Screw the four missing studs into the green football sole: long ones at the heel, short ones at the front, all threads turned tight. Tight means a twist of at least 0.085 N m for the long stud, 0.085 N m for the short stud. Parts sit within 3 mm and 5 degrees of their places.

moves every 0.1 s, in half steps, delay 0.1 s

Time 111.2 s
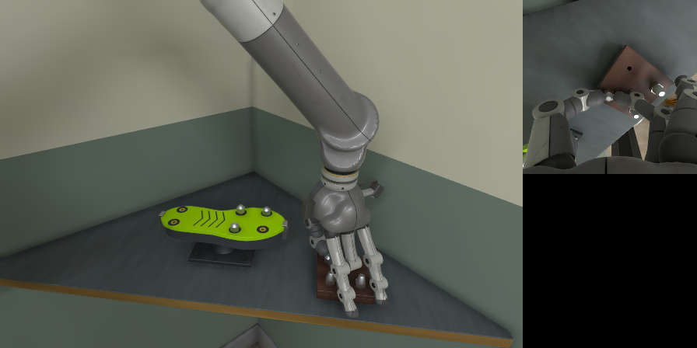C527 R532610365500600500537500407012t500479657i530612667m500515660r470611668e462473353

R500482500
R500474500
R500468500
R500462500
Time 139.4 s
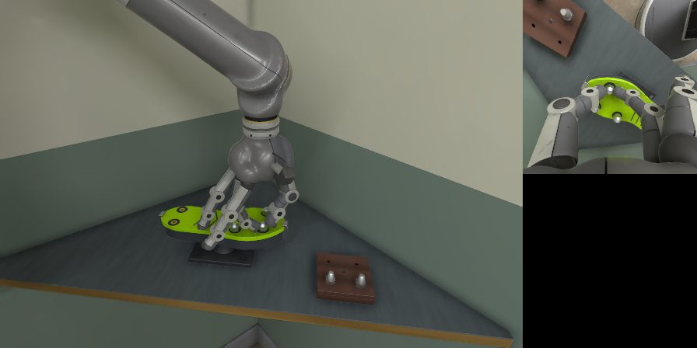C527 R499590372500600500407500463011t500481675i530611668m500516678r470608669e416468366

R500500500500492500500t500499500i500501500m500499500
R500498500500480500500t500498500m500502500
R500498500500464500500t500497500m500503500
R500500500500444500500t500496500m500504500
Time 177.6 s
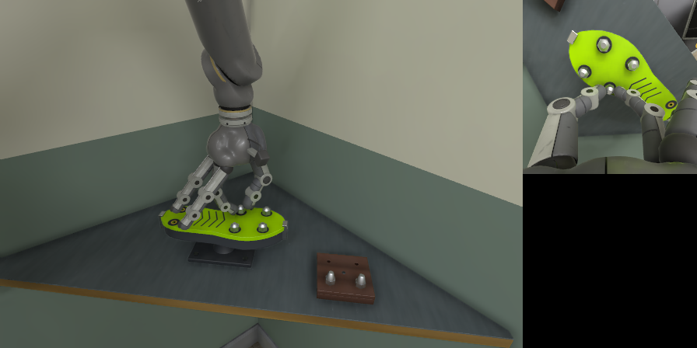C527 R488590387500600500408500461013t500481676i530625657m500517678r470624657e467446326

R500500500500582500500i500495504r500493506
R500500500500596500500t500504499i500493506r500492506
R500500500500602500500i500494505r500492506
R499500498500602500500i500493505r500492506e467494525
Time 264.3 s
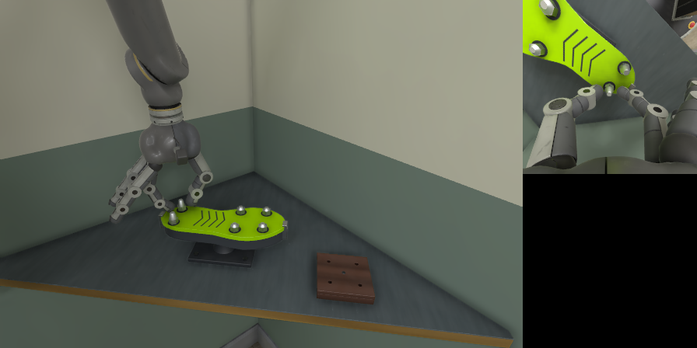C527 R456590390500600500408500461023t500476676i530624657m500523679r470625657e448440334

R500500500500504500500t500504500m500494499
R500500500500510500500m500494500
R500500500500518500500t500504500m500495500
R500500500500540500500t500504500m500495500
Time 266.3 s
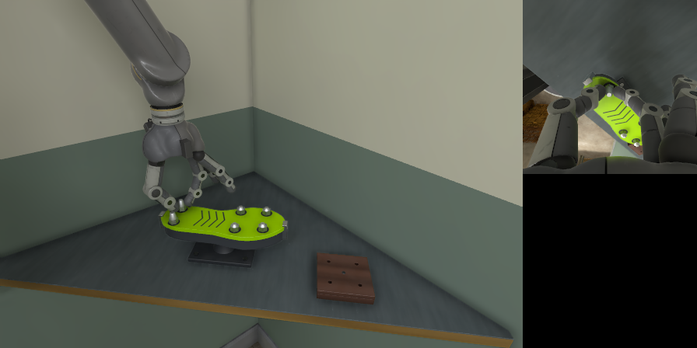C527 R457590390500600500587500549011t500481676i530609669m500515678r470609669e417441347

R497500500500600500500e452516519
R497500500500600500500
R497502500500598500500
R497500500500598500500
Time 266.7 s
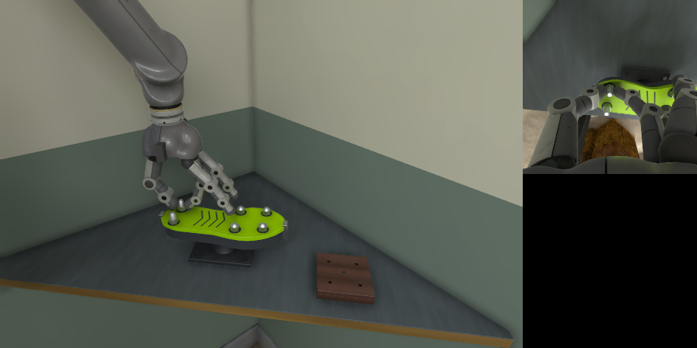C527 R456590390500600500596500474011t500482676i530609669m500516678r470609669e407445351

R498502501500600500500
R498502501500600500500
R498500501500600500500t500502499i500499500r500499501e448532517
R498498501498598501500
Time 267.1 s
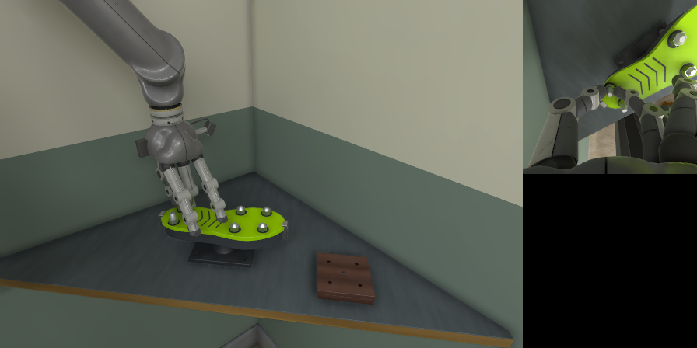C527 R456590390500600500550500413011t500482676i530608669m500516678r470609669e397451354

R498494501500598500500
R498496501500600500500
R499500498500592500500m500492497
R500502500500556500500m500494498
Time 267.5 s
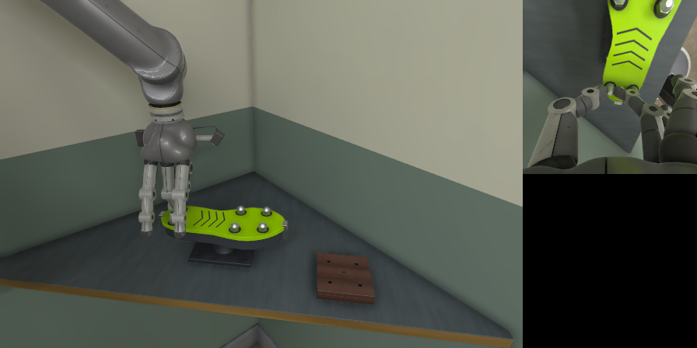C527 R456590390500600500477500403009t500483675i530608669m500515678r470608670e387458357

R500502500500518500500
hold
hold
R500496500500496500500m500496499
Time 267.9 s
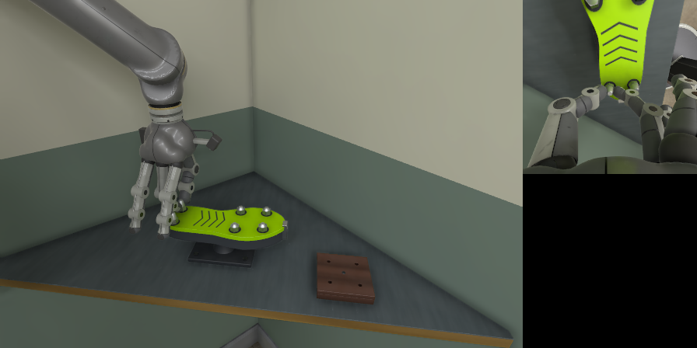C527 R456590390500600500469500405009t500483675i530608669m500515678r470608670e386459358

R500492500500490500500t500501500m500499500
R500492500500478500500t500499500m500501500
R500492500500464500500t500498500m500502500
R502496499500446500500t500496500m500504500
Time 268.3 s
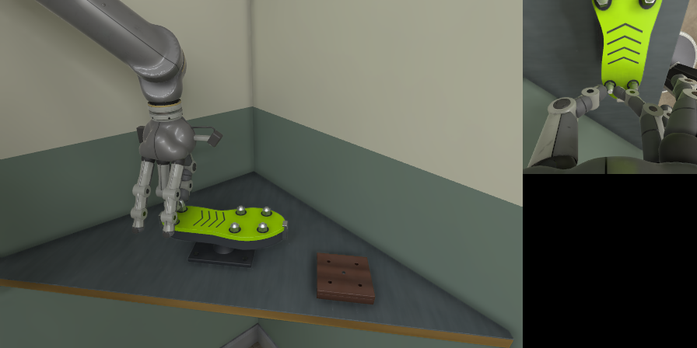C527 R456588390500600500485500401011t500482675i530608669m500516678r470608670e388456356

R502500499500428500500t500495500m500505500
R502502499500412500500i500508495m500505499r500508495e534474489
R500504500500402500500t500497501i500511493m500503500r500512491
R500506500500398500500i500513491m500502500r500512491
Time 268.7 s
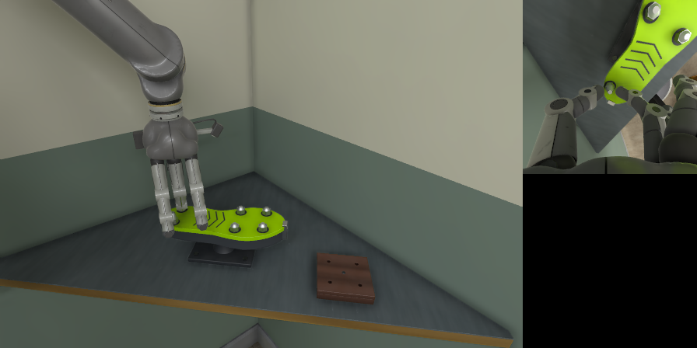C527 R456589390500600500549500413021t500477675i530614665m500521678r470615665e396450354

R500504500500398500500t500498500i500509493r500509493
R500504500500398500500t500499500i500506495
R500504500500398500500r500502498
R502504499500398500500r500502498
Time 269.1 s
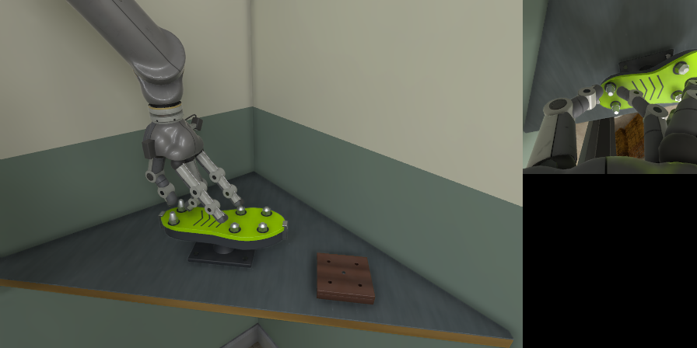C527 R456590391500600500597500474023t500476676i530624658m500522678r470622659e407445350

R502502499500398500500
R499500498500398500500r500503497
R500498500498398501500
R500496500498398501500r500504497e539488485
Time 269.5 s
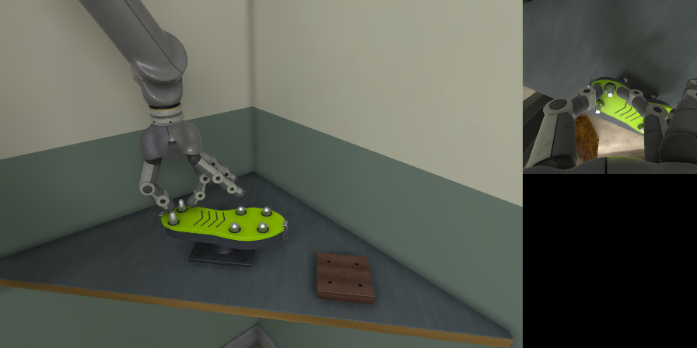C527 R456590390500600500586500552023t500476676i530624657m500522678r470622660e417441347

R502496499500398500500
R500496497500398500500r500502498
R500496500500398500500
R500500500498398501500
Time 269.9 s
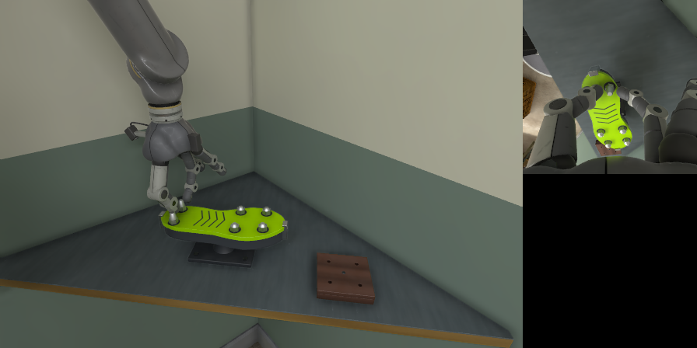C527 R456589390501600500522500598023t500476676i530624657m500522678r470625657e426439343

R500502500498398501500e536498488
R500502500501398502500
R500504500501398502500
R502504499500398500500
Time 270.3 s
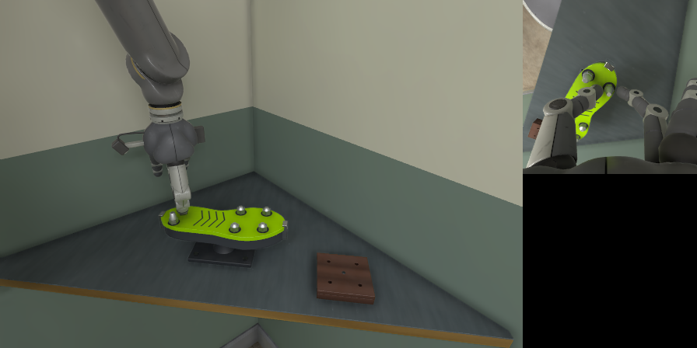C527 R456590390500600500445500583023t500476676i530624657m500522678r470625657e435439340

R500502500500406500500
R500500500500444500500
R500500500500482500500
hold
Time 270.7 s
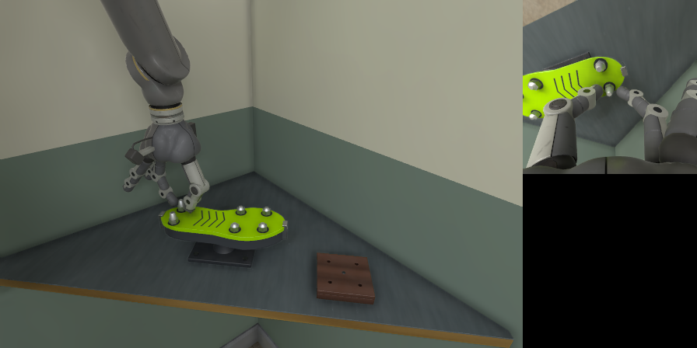C527 R456590391500600500413500550023t500476676i530624657m500522678r470625657e440439338

hold
R500500500500504500500t500504500m500496500
R502500499500506500500t500505500m500495500
R500500500500510500500m500495500e490500503
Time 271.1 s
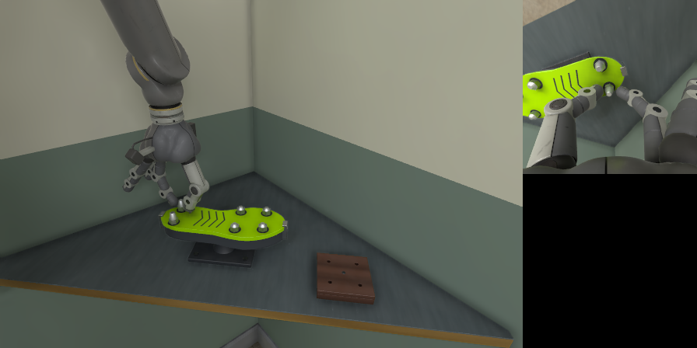C527 R456590391500600500415500552018t500478676i530624657m500520678r470625657e440439338

R500500500500518500500t500505500m500495500e486500505
R499500498500538500500t500505500m500495500
R499500498500562500500t500499500m500495500
R499500498500582500500t500502499m500497499
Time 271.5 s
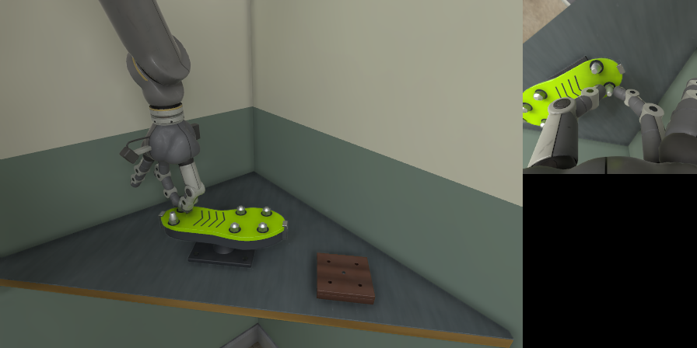C527 R456590391500600500434500575011t500481676i530624657m500516679r470625657e436439340

R499502498500594500500t500504498i500497503m500494497r500495504
R500502500500600500500i500494505r500493506
R500500500500600500500t500505499i500494505r500493506
R499500498500600500500i500494505r500492506e458504517
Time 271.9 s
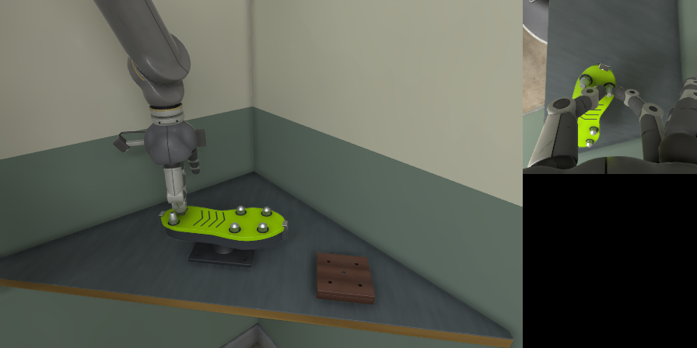C527 R456590391500600500503500600010t500481676i530619662m500515678r470619662e429439343

R499500498500600500500i500494505r500493505
R500500500500598500500m500494498r500494504
R500500500500600500500i500499501r500494504
R499500498500600500500
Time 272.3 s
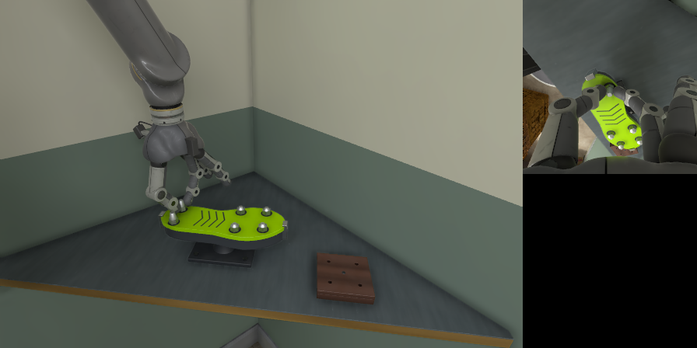C527 R456590390500600500573500568010t500482676i530614666m500516678r470611667e420441346

R499500498500600500500
R498500501500600500500e453516518
R498500501500600500500
R499500498500598500500
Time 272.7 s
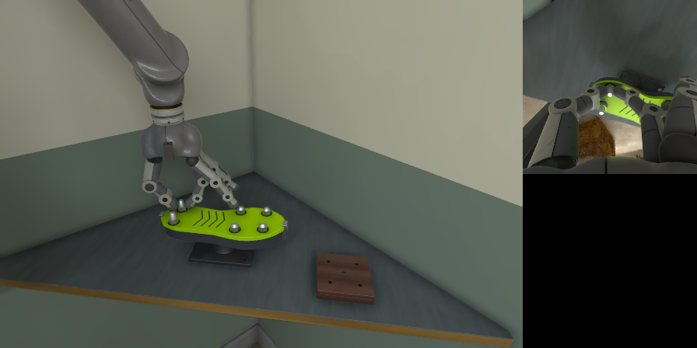C527 R456590390500600500600500497010t500482676i530615665m500516678r470608669e410444350

R499500498500598500500
R500502500500598500500
R498500501500600500500e446530518
R498500501499600498500
